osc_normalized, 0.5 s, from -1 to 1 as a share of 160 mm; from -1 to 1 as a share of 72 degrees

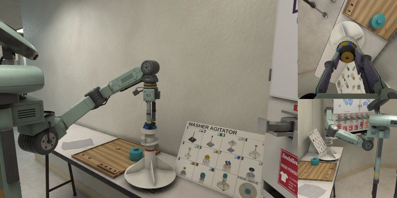R 665 -201 1061, 0 0 -100, 83 57 0, 40. Base. Camera 7 -867 1305, 69 71 -16, 72 -70 0

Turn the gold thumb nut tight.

[0.006, 0.000, -0.001, 0.000, -0.007, 0.589, 0.33, 0.000, 0.000, 0.000]
